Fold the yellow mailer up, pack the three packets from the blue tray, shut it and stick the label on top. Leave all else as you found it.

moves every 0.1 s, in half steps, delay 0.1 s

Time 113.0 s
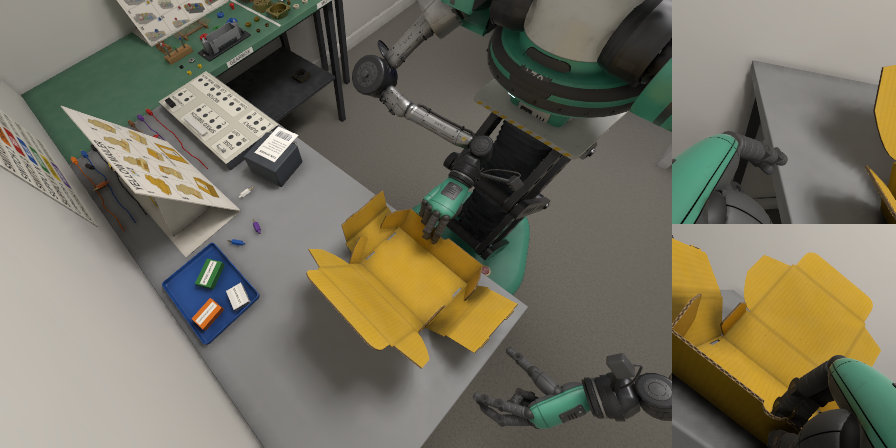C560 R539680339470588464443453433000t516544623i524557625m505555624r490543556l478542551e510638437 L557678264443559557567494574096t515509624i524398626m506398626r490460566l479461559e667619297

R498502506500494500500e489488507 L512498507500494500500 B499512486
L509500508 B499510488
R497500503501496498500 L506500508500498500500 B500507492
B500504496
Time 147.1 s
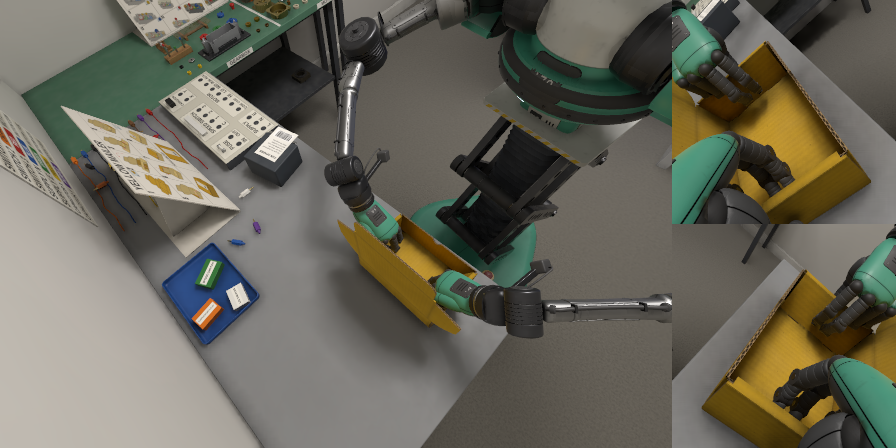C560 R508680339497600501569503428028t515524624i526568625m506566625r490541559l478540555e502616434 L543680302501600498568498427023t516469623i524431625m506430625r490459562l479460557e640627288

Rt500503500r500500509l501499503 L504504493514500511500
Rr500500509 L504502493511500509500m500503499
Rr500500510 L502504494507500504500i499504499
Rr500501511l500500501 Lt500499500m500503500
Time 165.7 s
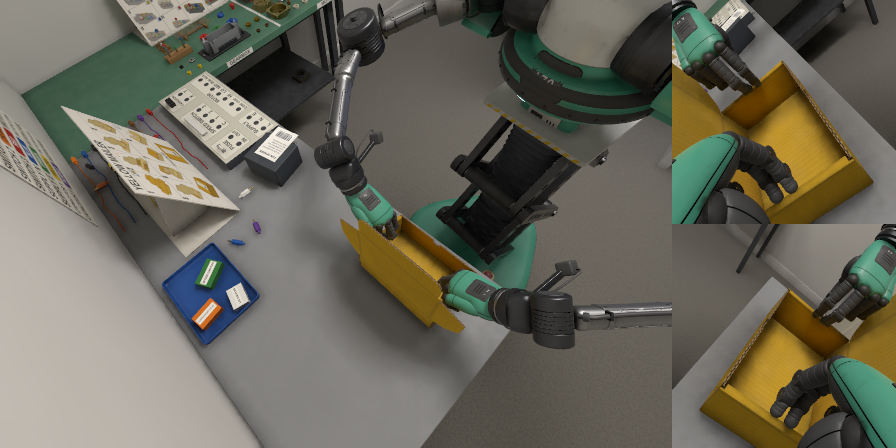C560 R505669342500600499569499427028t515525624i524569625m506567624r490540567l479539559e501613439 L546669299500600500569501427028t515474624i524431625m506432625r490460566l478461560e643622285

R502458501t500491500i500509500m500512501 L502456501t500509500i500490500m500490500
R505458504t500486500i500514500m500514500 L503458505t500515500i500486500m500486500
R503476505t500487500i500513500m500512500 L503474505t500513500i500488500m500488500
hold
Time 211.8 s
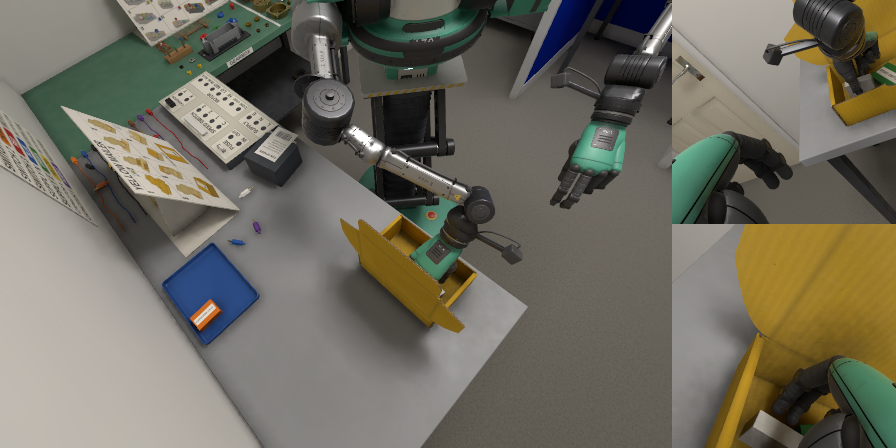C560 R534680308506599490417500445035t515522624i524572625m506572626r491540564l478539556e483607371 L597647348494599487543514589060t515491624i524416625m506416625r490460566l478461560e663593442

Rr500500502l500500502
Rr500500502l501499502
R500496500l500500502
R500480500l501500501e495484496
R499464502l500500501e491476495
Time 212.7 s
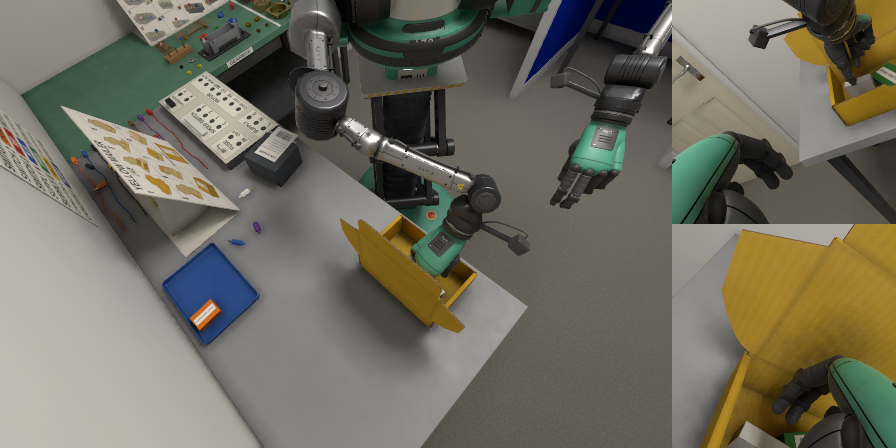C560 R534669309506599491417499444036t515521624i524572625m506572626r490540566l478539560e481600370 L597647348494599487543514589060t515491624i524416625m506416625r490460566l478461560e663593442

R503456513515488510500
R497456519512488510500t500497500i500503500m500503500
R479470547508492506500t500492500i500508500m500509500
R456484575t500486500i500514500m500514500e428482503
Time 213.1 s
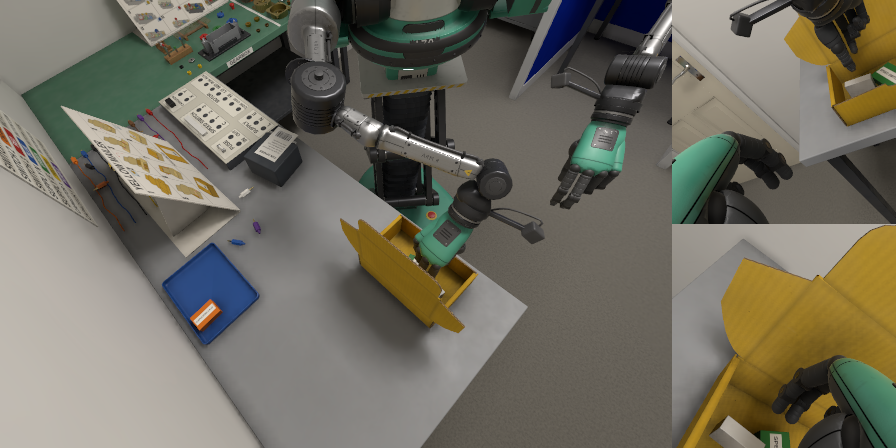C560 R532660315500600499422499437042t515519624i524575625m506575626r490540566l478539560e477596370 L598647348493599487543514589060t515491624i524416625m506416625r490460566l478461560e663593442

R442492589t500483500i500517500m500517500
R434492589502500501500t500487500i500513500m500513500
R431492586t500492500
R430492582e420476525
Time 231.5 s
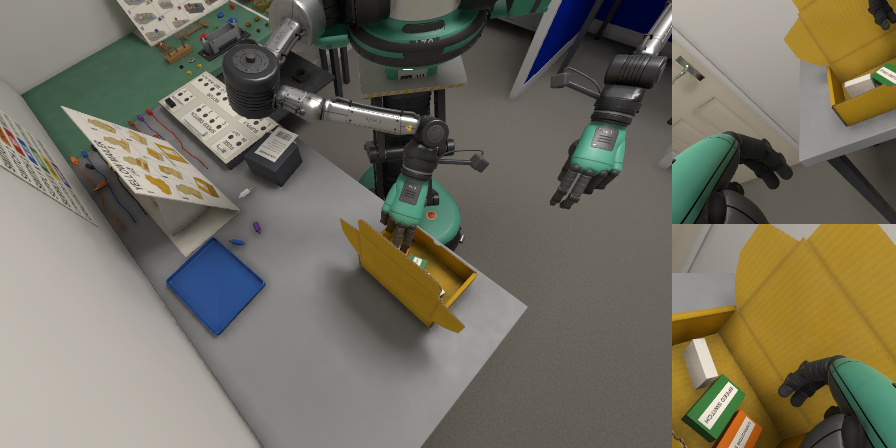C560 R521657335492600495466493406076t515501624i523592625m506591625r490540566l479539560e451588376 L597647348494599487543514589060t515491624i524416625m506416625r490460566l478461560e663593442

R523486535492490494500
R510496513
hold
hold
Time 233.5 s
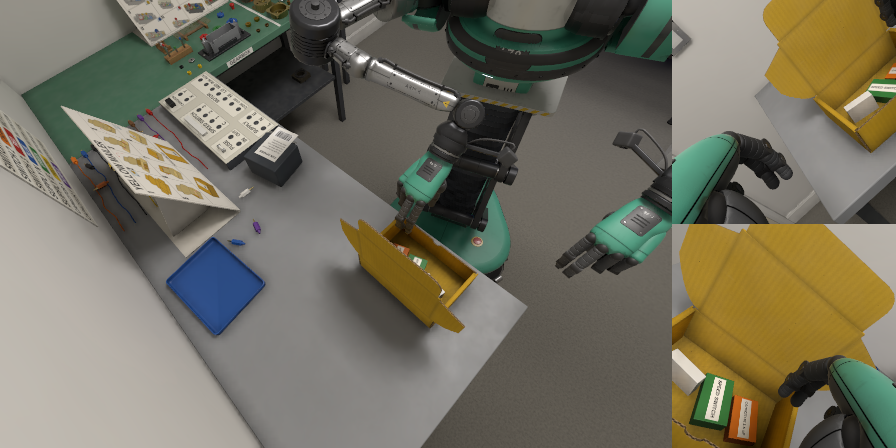C560 R527654340492599493425489435076t515501624i523592625m506591625r490540566l479539560e485588410 L592647307488599493584514552060t515491624i524416625m506416625r490460566l478461560e698593346

B509553435
B508547442
B507541449
B506534458
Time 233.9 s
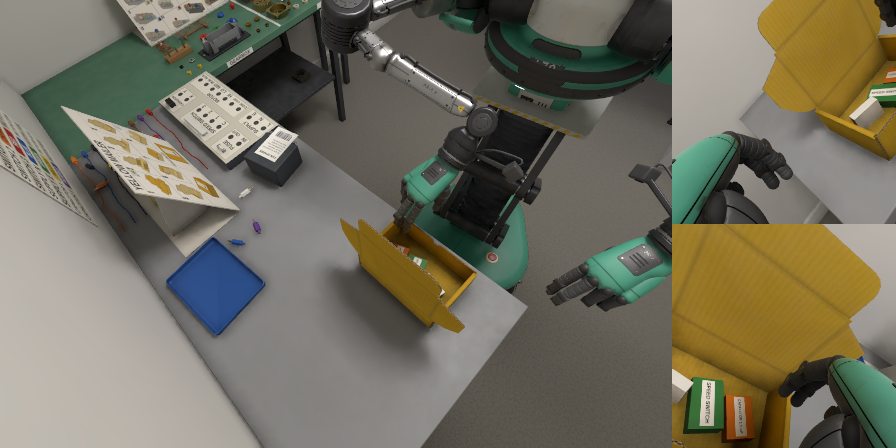C560 R528654339491599495414489449076t515501624i523592625m506591625r490540566l479539560e498588416 L585647295487599495592514535060t515491624i524416625m506416625r490460566l478461560e697593316

B504527467
B503519477
B501510487
hold
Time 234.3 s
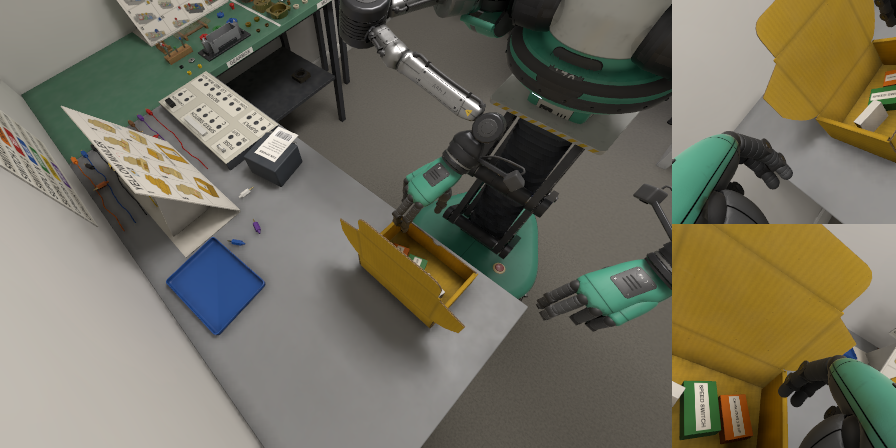C560 R528655339490599496410489457076t515501624i523592625m506591625r490540566l479539560e504588418 L581648289486599497595514527060t515491624i524416625m506416625r490460566l478461560e695593303

hold
hold
hold
hold
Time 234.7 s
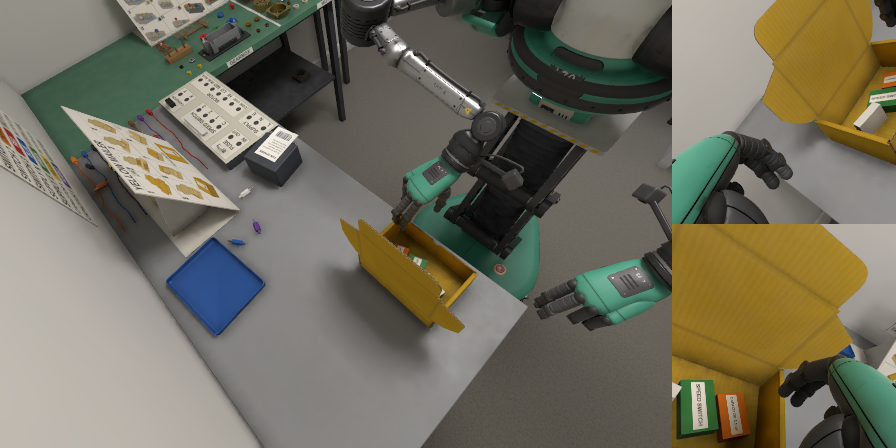C560 R527654340490599496410489458076t515501624i523592625m506591625r490540566l479539560e504588418 L580647290486599496595514527060t515491624i524416625m506416625r490460566l478461560e695593303

hold
hold
hold
Lt500501500i500499500
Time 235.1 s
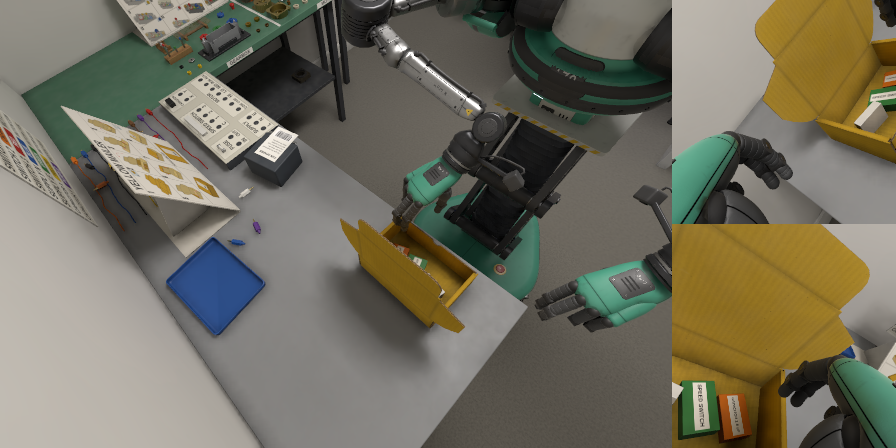C560 R528655339490599496410489457076t515501624i523592625m506591625r490540566l479539560e504588418 L581647290486599496595514527060t515491624i524416625m506416625r490460566l478461560e695593303

Lt500505501i498493501m499512496
Lt500513501i495486501m499530481
Lt500518499i494485500m500537462
Lt500516498i493486498m501528458
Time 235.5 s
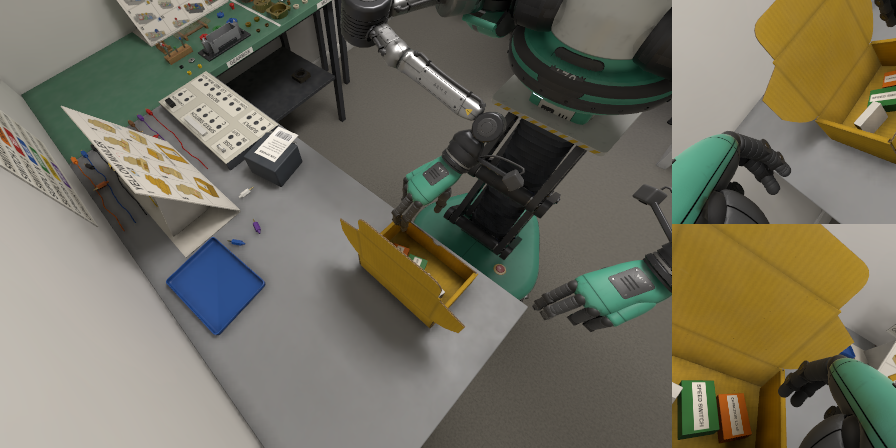C560 R528655339490599496410489457076t515501624i523592625m506591625r490540566l479539560e504588418 L581647290486599496595514527063t515499625i521405627m505437614r490460566l478461560e695593303

hold
hold
Lm500501494
Lm500499496
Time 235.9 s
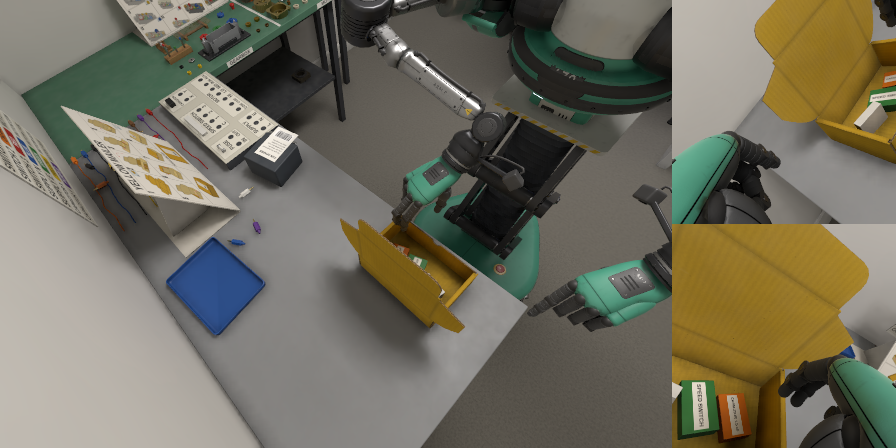C560 R527655339490599496410489457076t515501624i523592625m506591625r490540566l479539560e504588418 L581647290486599496595514527070t515512623i515396624m506457578r490460566l478461560e695593303

Rm500499500
Rt500497500i498504500m499487497
Rt500492500i495509500m499465482
Rt500489499i493512499m499458463
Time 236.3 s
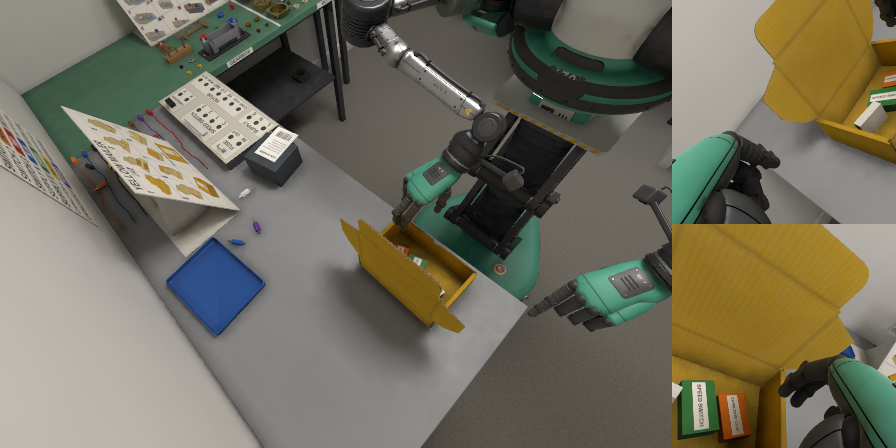C560 R528655339490599496410489457075t515500624i522594625m506584624r490540566l479539560e504588418 L581647290486599496595514527071t515512623i515396624m506456575r490460566l478461560e695593303

Rt501490499i494509499m501467454
Ri498505499m500485468
Ri498501499m501496485
Rt500499500m500499495
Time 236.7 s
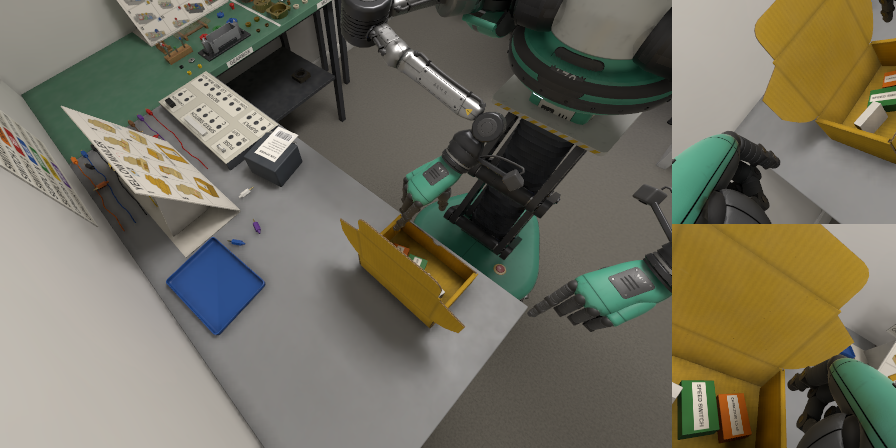C560 R528655339490599496410489457071t515488623i516605624m506544577r490540566l479539560e504588418 L581647290486599496595514527071t515512623i515396624m506456575r490460566l478461560e695593303

hold
hold
hold
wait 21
Re496536507
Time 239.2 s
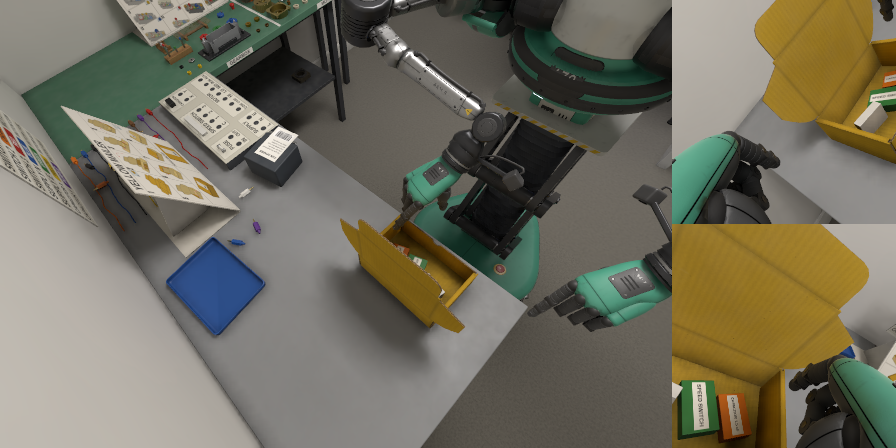C560 R528655339490599496410489457072t515488623i515605623m506543574r490540566l479539560e504588418 L581647290486599496595514527071t515512623i515396624m506456575r490460566l478461560e695593303

Re496570515
Re499584517
Re506580515
Re510580513
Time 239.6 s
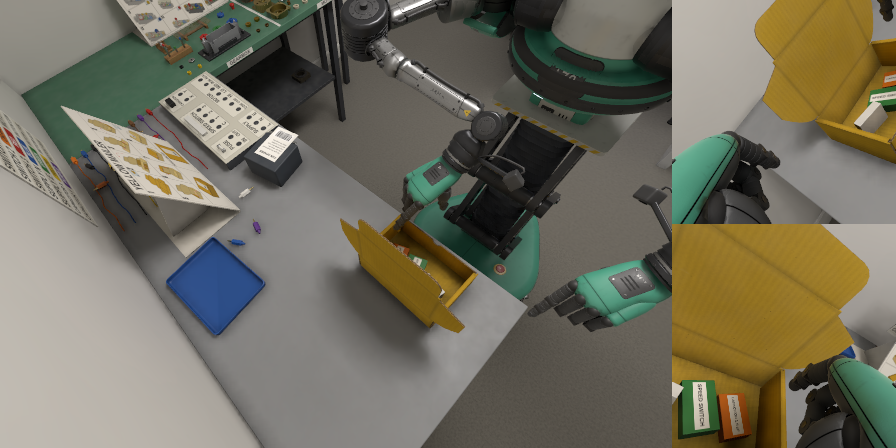C560 R528654339491599496410490457072t515488623i515605623m506543574r490540566l479539560e504603421 L581647290486599496595514527071t515512623i515396624m506456575r490460566l478461560e695593303

Re515578513
R500500500e519578511
Re524576509
Re529574509
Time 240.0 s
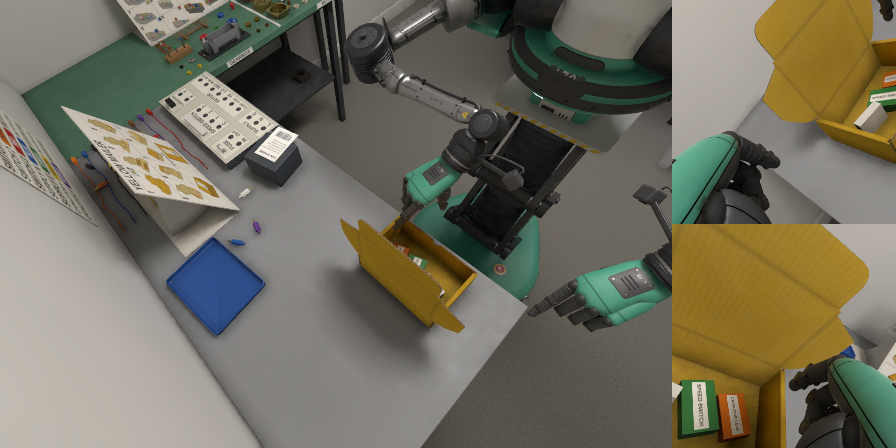C560 R528654339491599496410490457072t515488623i515605623m506543574r490540566l479539560e506615423 L581647290486599496595514527071t515512623i515396624m506456575r490460566l478461560e695593303

R499500502e535572508
Re539570506
Re544570503
Re538554501
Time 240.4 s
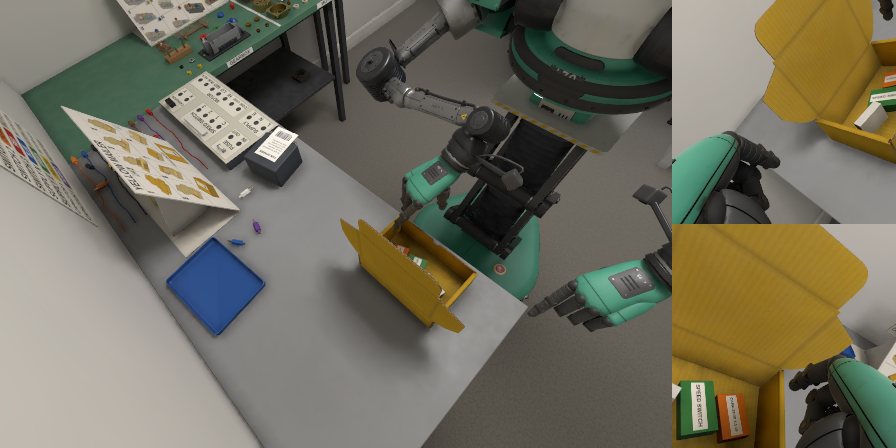C560 R527654339491599496410490457072t515488623i515605623m506543574r490540566l479539560e516634424 L581647290486599496595514527071t515512623i515396624m506456575r490460566l478461560e695593303

hold
R500500500
hold
hold
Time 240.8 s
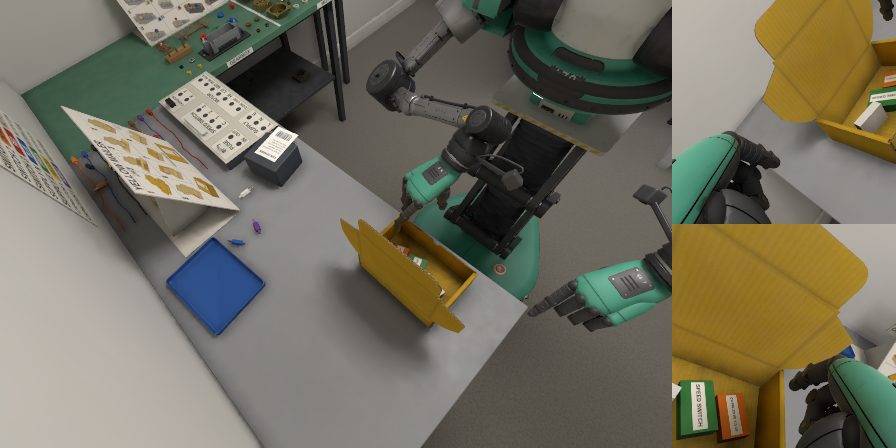C560 R528654339490599496410489457072t515488623i515605623m506543574r490540566l479539560e518637424 L581647290486599496595514527071t515512623i515396624m506456575r490460566l478461560e695593303

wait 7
L499500502
hold
Le497502500
Le499500502
Le497502500
L499500502e499502502
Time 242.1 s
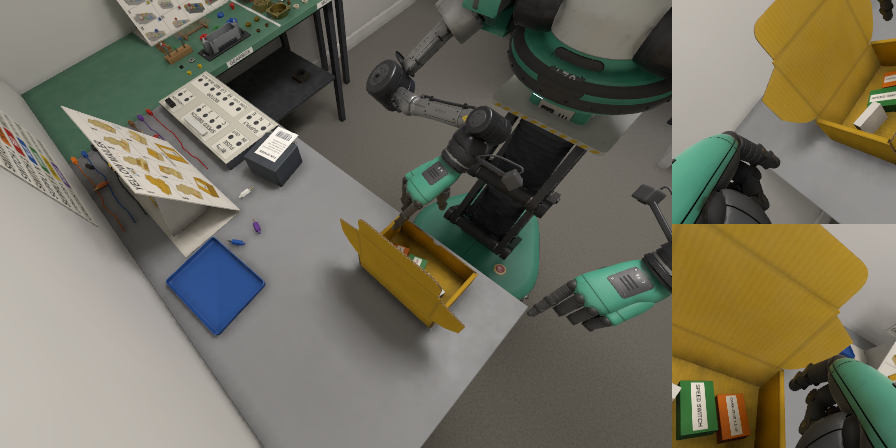C560 R527654339490599496410489457072t515488623i515605623m506543574r490540566l479539560e518637424 L580647290486599496595514527071t515512623i515396624m506456575r490460566l478461560e695593303

Re500498500 L500500503500502500500e502524501
L499498502e495654527
Le469758560
L515502489e460748576
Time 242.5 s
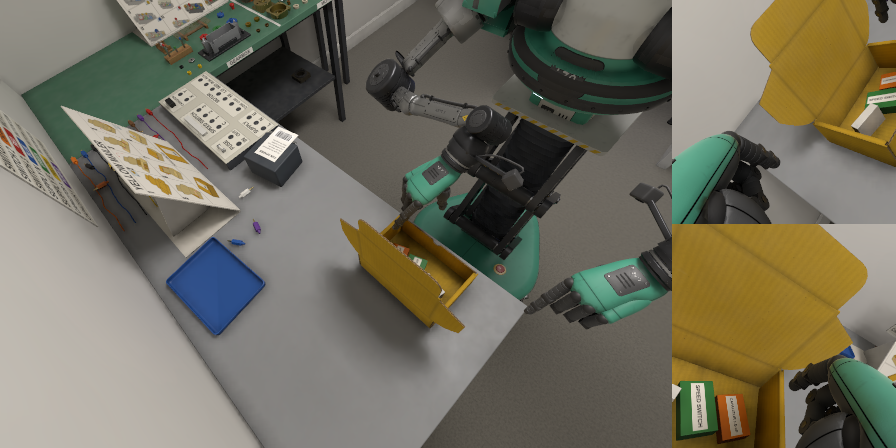C560 R527654339490599496410489457072t515488623i515605623m506543574r490540566l479539560e518637425 L578647292486599496596515523071t515512623i515396624m506456575r490460566l478461560e692612305

L520504485e452684574
L507502498e448608550
Le460554524
hold
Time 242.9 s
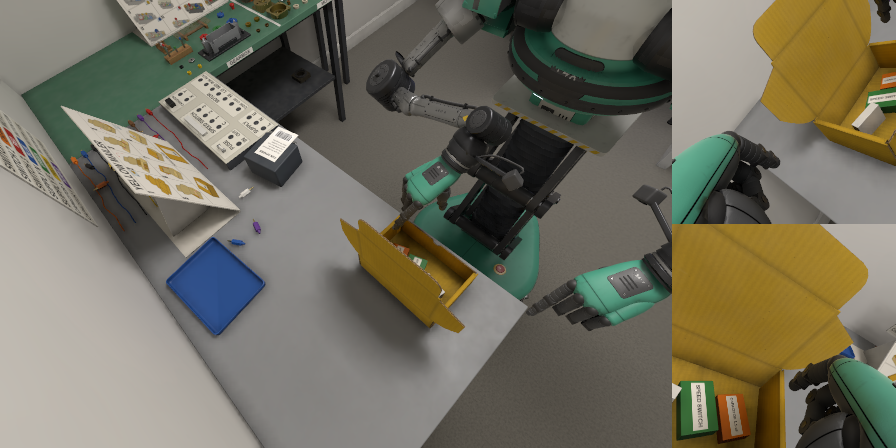C560 R528654339490599496410489457072t515488623i515605623m506543574r490540566l479539560e518637424 L581648290486599497595515527071t515512623i515396624m506456575r490460566l478461560e683640317

hold
hold
hold
R501460498499496502500t500505501i500490502 L491496511515498507500t500493501i500503501
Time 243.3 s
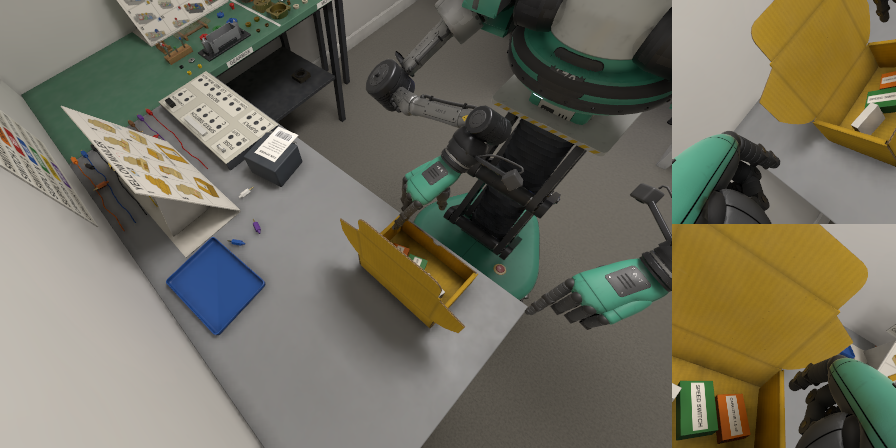C560 R528654339490599496410489457072t515488623i515605623m506543574r490540566l479539560e518637424 L581647290486599496595514527071t515512623i515396624m506456575r490460566l478461560e682640317

R499422494499490502500t500511501i500484502 L482496516530494514500t500487501i500509501
R499402489497486503500t500514501i500483501 L474496510534492518500t500485501i500512501
R497404485497484503500t500512501i500487500e480454468 L468498497534494518500t500487500i500510500
R489406478499484502500i500487500e478446467 L467498486536494517500t500488500
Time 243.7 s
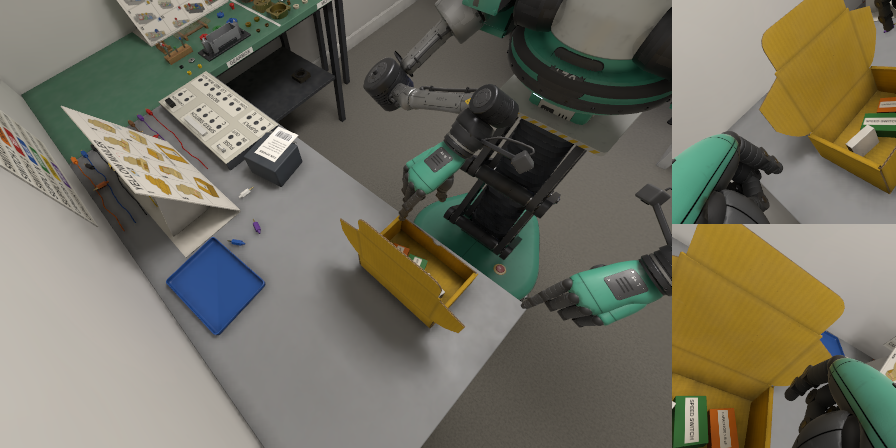C560 R527639337489599493414487451053t515498624i515589625m506543574r490540566l479539560e515630419 L576647292477596514592518534052t515498624i515407627m506456575r490460566l478461560e678645319

R482410472499486502500i500487500e483448468 L468500479537492518500t500486500i500506499
R474416460499486502500t500501498i500487500 L472502474536492519500t500486500i500510500
R467426452497484503500t500507499i500490500 L473502473534492518500t500488500i500511500
R456440443497484503500t500510499i500496500 L475502471534492518500t500491500i500511500
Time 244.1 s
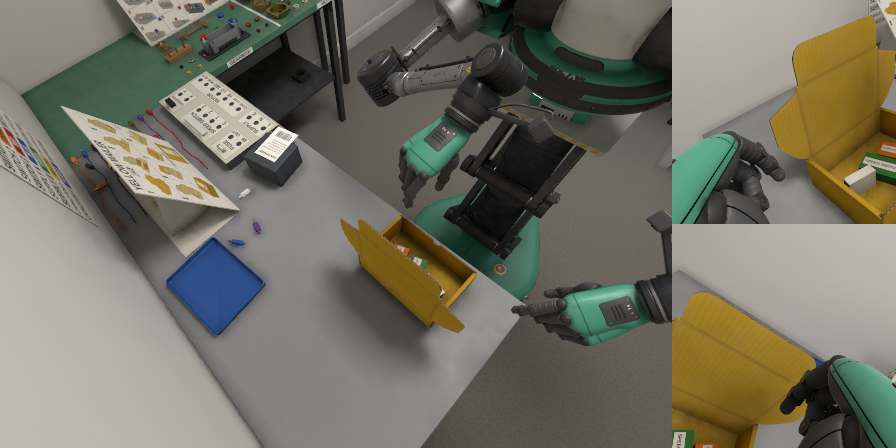C560 R523621330489599492420486442039t515504625i515574625m506543574r490540566l479539560e512620412 L569647289463585537588519543032t515483624i515417626m506456575r490460566l478461560e671648320

R447456435497486503500t500511500i500497500 L473504473534492518500t500499500i500512500
R441474430497486503500t500512500 L473504470534492518500t500499500i500505500
R441490433496486502500t500511500 L472504471534492518500t500498500i500506500
R462498458496492502500t500502500i500496500 L473504473534492518500t500496499i500504499m500500499
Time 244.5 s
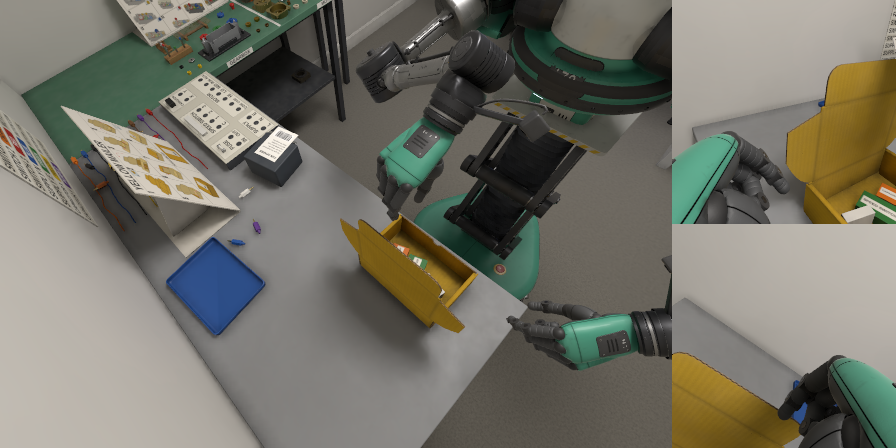C560 R512613317488599490427484434024t515518624i515570625m506543574r490540566l479539560e512614406 L563647283451568554583518553022t515478624i515428626m506456575r490460566l478461560e663651320

R484500484t499500500i500499500 L474506475536492517500t500499500i500503500
Rt499500500 L474506475536492517500t500498500i500503500
R500502503499500502500t500506499i500496499m500500499r500500499 L472504477533492517500t500494499i500507499m500500498r500499498l501499499
Rt500502500i499500500m500501500r500501500 L471506479533492517500t500499500i499500500m500500501r500499500l501500500
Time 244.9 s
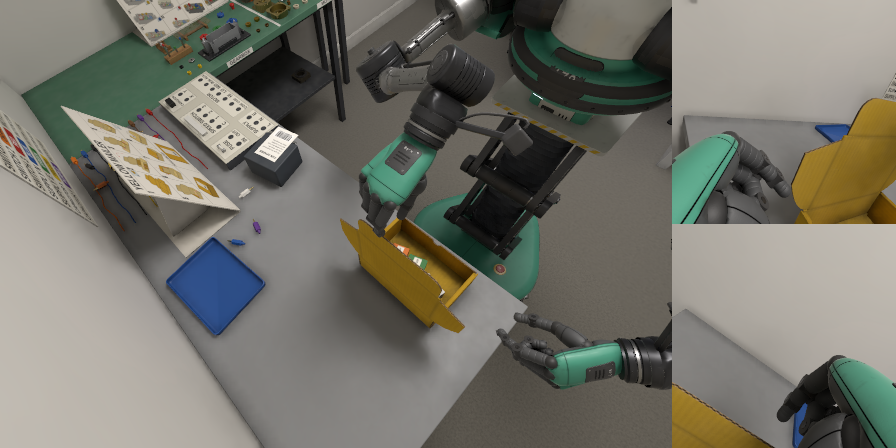C560 R509613313488599488428483432021t515520624i516569625m506543574r490540566l479539560e513614406 L557647278440546566578513561017t515476624i515431626m506456574r490460566l478461560e655654322

R500506500t501502500i500499500 L468508479534492518500t500501500i500498500m500500501
R498524496t500506499i500495499m500500499r500500499l500500499 L470508480534492518500r500500501
R495546493t500501500i500499500m500500501r500499500l500499500 L468506482534492518500
R494558495i500502500r500500501l500500501e500522518 L466508485536492517500
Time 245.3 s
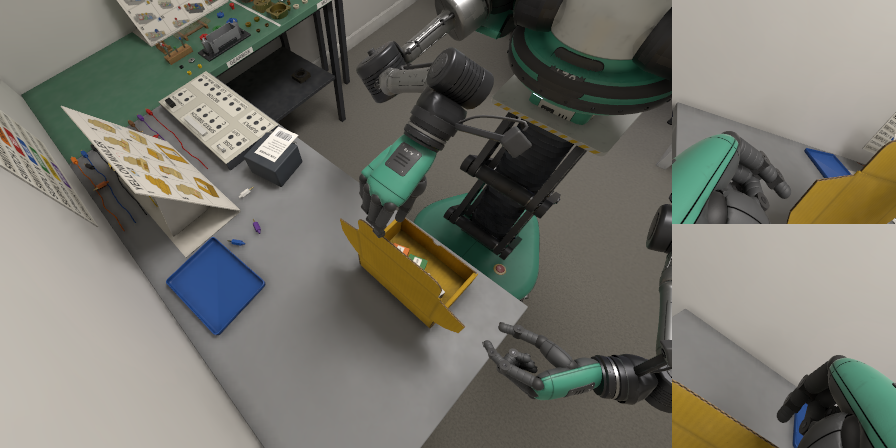C560 R508616312487598488429483432014t515526624i516566625m506543573r490540565l479539559e513616407 L551648274432520571573507568016t515475624i515431625m506456574r490460566l479461560e647655324

R494554495t500498501r500500501l500500501 L468508489534494515500
R497534497 L479504493521496509500
hold
hold
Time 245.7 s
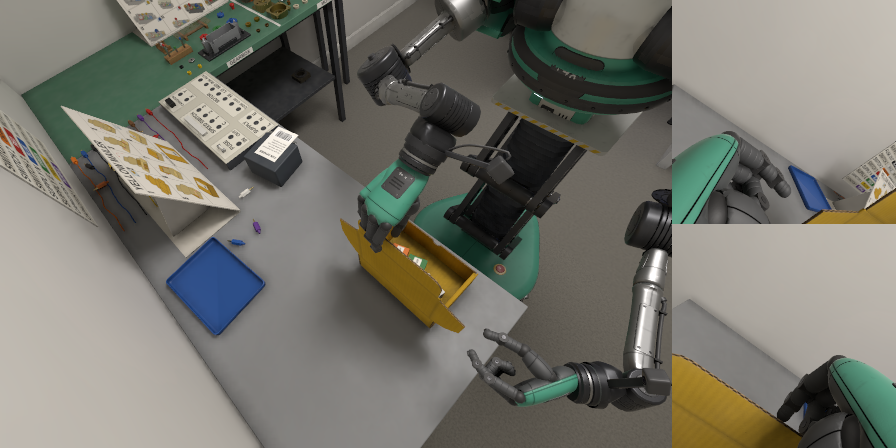C560 R507626312487598488429483432017t515524625i516569625m506544575r490540566l479539560e513619410 L545649272429500570570500571017t515475624i516431625m506456574r490460566l479461560e641655325

Rt500504500i499499500
Rt500506500i499496500
Rt500506500
Rt500506500i500496500
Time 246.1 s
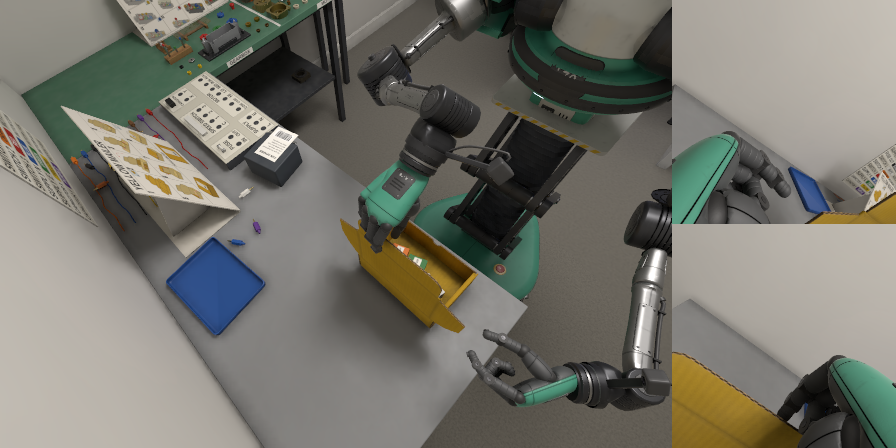C560 R507625312487598488429482432014t515527625i515568625m506544575r490540566l479539560e513619410 L545648272429500570570500571017t515475624i516431625m506456574r490460566l479461560e641655325

Rt500505500i501496500
Rt500505500i501496500
R500500500t500505500i500496500
Rt500505500i500496500
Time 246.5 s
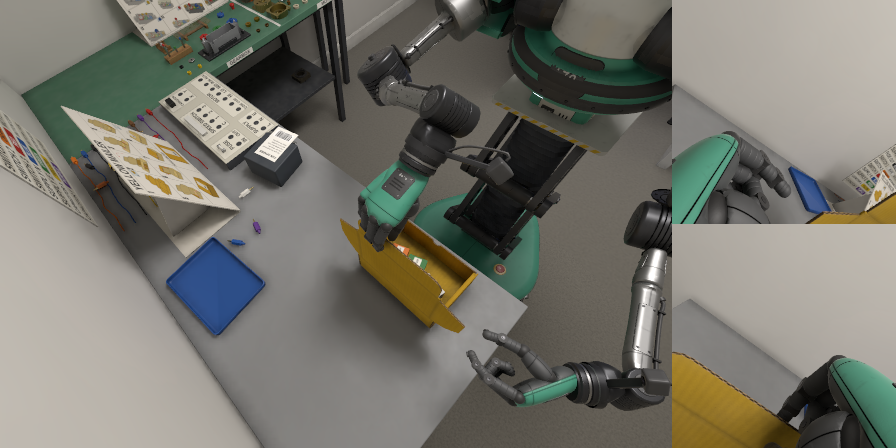C560 R507625312487598488429482432004t515534625i516563625m506544574r490540566l479539560e513619410 L545648272429500570570500571017t515475624i516431625m506456574r490460566l479461560e641655325

Rt500505500i500496500
Rt499505500i500496500
Rt499505500i500495500
Ri501495500
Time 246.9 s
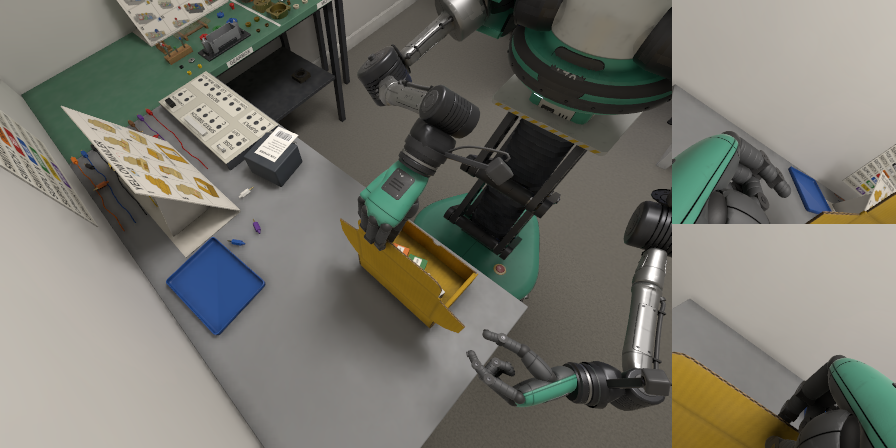C560 R507625312487598488429482432000t515540625i516558625m506544575r490540566l479539560e513619410 L545648272429500570570500571017t515475624i516431625m506456574r490460566l479461560e641655325

Ri500495500
Rt501505498i501496498m500500499r500500499l500500499
Rt501510496i501492496m500500497r500500497l500500497
Rt502514494i502488495l501500497
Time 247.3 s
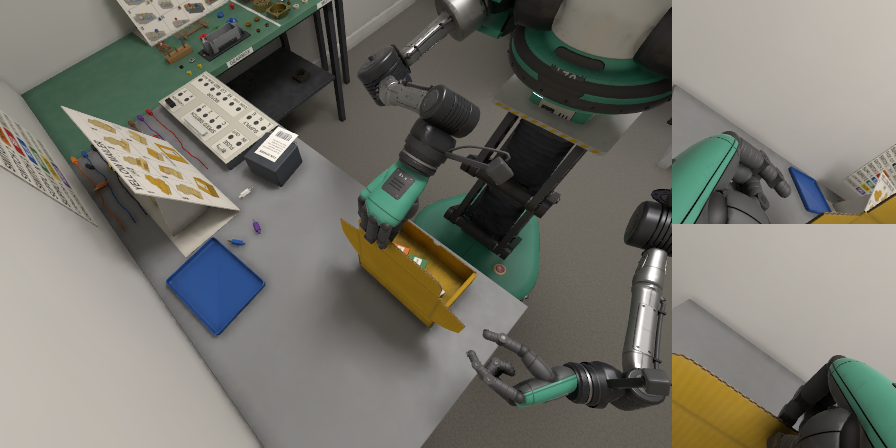C560 R507625312487598488429482432000t515541625i516556626m506544574r490540566l479539560e513619410 L545648272429500570570500571017t515475624i516431625m506456574r490460566l479461560e641655325

Rm500500497r500500497
Rm500500497r500500497l501501497
Rm500500497r500500497
R500496500m500500497r500500497
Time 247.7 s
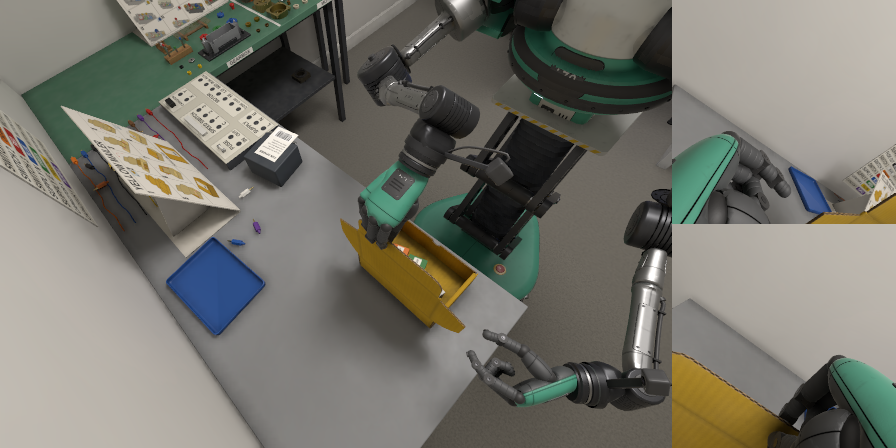C560 R507626312487598488429483432000t515543624i516556625m506544570r490540561l479540555e513619410 L545648272429500570570500571017t515475624i516431625m506456574r490460566l479461560e641655325

Rm500500497r500500497l500500498 L500498500
hold
Rm500500497r500501497l500500498
hold
Rm500500497l500501498
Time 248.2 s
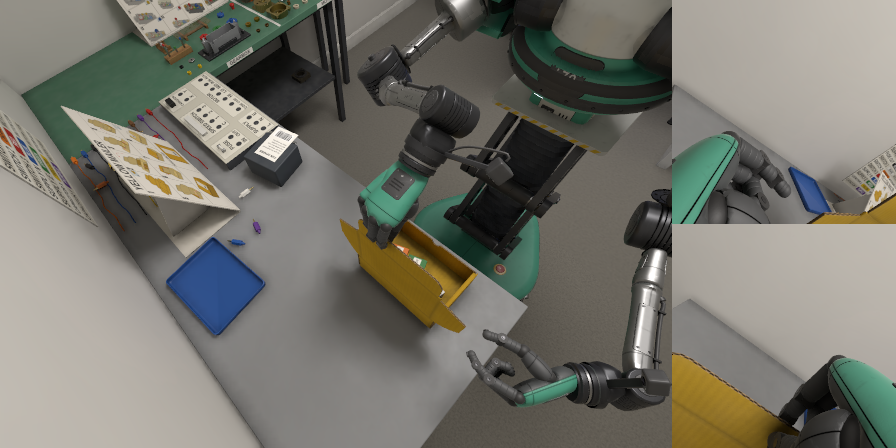C560 R507625311487598488429483432000t515543624i516555625m506544566r490541558l479540553e513619410 L545648272429500570570500571017t515475624i516431625m506456574r490460566l479461560e641655325

R502498501495500506500
R505500504483500517500m500501498r499501499
R505504507477500525500
R505504507474500528500
